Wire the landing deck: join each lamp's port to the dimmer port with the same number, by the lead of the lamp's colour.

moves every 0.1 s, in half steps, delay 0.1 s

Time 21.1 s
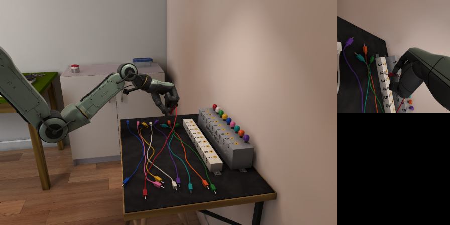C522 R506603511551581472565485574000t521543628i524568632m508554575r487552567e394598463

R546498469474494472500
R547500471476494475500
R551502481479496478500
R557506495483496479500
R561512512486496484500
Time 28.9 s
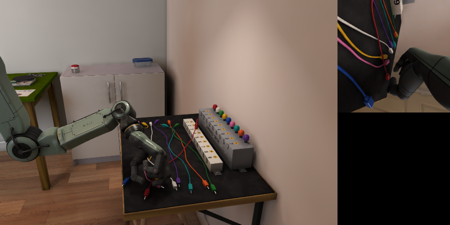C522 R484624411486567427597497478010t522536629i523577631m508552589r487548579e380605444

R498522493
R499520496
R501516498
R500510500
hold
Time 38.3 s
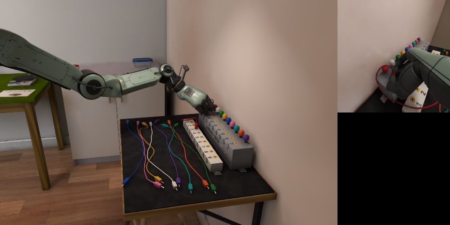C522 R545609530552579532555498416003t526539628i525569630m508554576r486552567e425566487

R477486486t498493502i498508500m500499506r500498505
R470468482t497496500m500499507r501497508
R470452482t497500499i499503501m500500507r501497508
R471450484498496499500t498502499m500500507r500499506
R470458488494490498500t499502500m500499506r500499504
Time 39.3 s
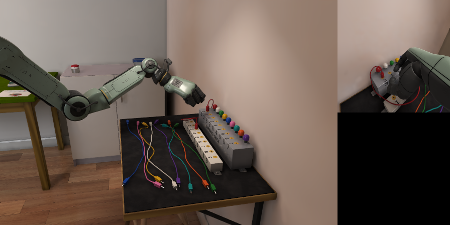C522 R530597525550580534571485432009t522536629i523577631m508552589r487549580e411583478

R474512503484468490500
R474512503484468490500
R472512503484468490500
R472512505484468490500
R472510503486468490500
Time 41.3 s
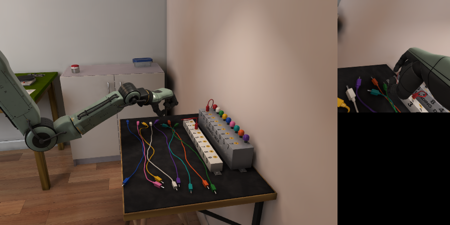C522 R498610531536586535559449563009t522536629i523577631m508552590r487548580e388602454

R472512503484468491500
R472512505484468491500
R474510505484468491500
R474510505484468491500
R474512505484466490500
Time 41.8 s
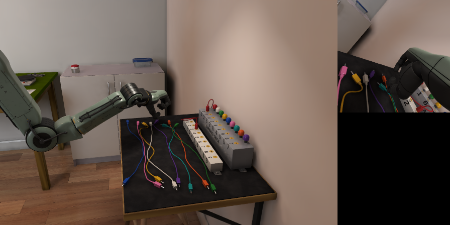C522 R491613531535588532535456583009t522536629i523577631m508552590r487548580e389602454

R472510505484466490500
R472510505484468491500
R472510505484468491500
R474512505484468491500
R474512505484468491500
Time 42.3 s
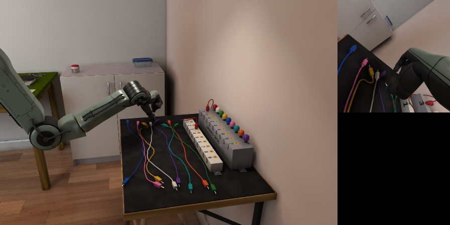C522 R483616533534589529502468595009t522536629i523577631m508552590r487548580e392600455

R474510505484470491500
R482504504491482495500
hold
R500500500499500502500
hold
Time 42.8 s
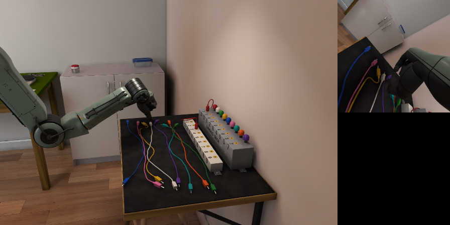C522 R478617534534590527484477596009t522536629i523577631m508552590r487548580e394599457

R502504501
R506526502500498500500
R512548501
R510550501
R505538505
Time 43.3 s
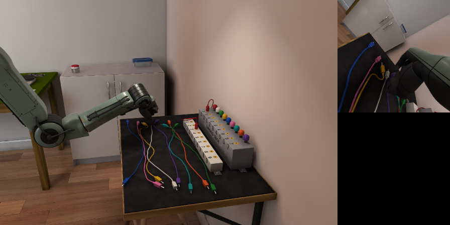C522 R480625534533590527483477596009t522536629i523577631m508552590r487548580e395599457

R499522518
R495508534
R493502542
R493500542
R491490533
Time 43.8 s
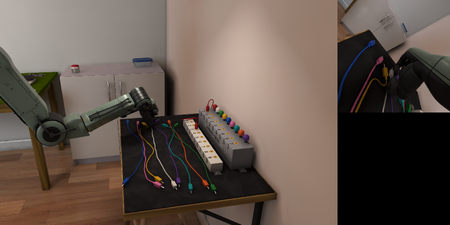C522 R479629541533590527483477596010t522535629i523576630m508552590r487548580e395599459

R489478518
R489462503
R490456491501502502500
R495466488502510509500
R501482488504518516500
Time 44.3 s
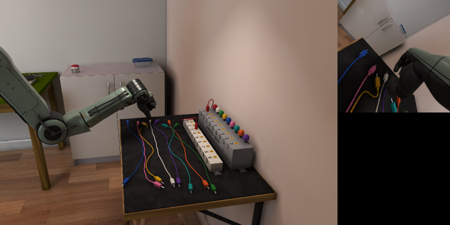C522 R477620544532591527485477596009t522536629i523576631m508552590r487548580e395598461

R505494491507524519500
R506500491507528520500
R505500491506528522500
R505498491506528522500
R505500491506528522500
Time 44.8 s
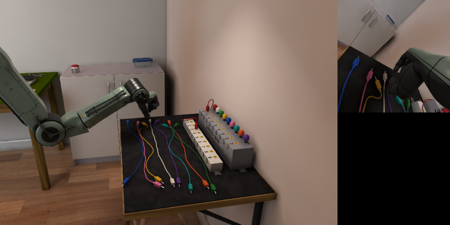C522 R477619541520594526514471595009t522536629i523576631m508552590r487548580e394599459

R505502491506528522500
R505502491506528522500
R505502489507528520500
R505502489507528520500
R505502489506528522500
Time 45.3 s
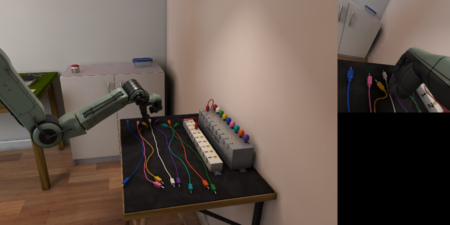C522 R478620538507596529545472584009t522536629i523576631m508552590r487548580e392600458

R505500491506528522500
R505500491507528520500
R505502489507528520500
R505502489506528522500
R505502489506528522500
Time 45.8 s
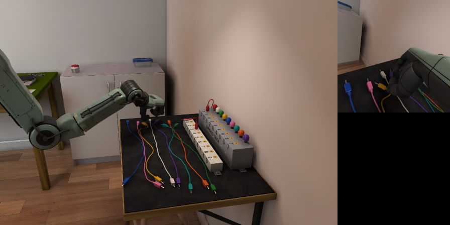C522 R479620536495594535572479566009t522536629i523576631m508552590r487548580e390601457

R505502489506528522500
R503502488506528522500
R503502490506528522500
R505502491506528522500
R505502491505524520500
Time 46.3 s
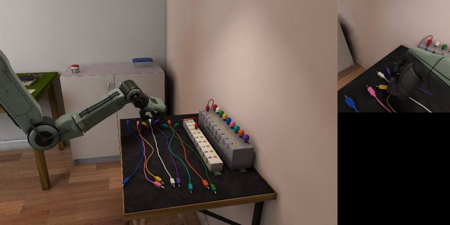C522 R480620533484588545591496540009t522536629i523576631m508552590r487548580e389601456

R502502492503514511500
R501500498
hold
hold
R493508525500508500500
R487516548500516500500
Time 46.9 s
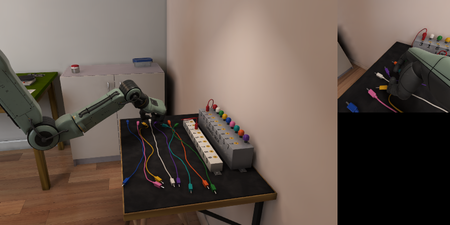C522 R480620532483586547594500535009t522536629i523576631m508552590r487548580e389601456

R484520558500518500500
R485520556500518500500
R486520552500518500500
R488522544501516498500
R493524525501510498500
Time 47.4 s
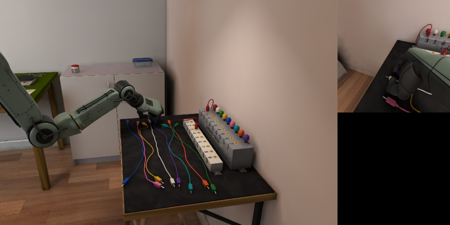C522 R477626547490586549598501519009t522536629i523576631m508552590r487548580e386602461

R498528501
R502520484
R502510476
R502506476
R503508480
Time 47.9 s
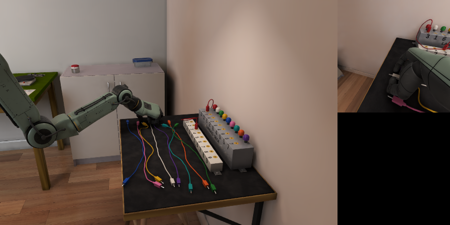C522 R476631547493586550599499514009t522536629i523576631m508552590r487548580e383602460

hold
R499508496
hold
Rm499501500
Rt500501500i500498500
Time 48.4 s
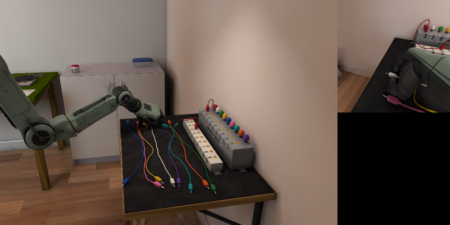C522 R477631545494586550599498514009t522536629i523576631m508552590r487548580e383603459

Rt500504500i501495500
Rm501500500
Rt500504500i501495500
Ri500494500
Ri500494500
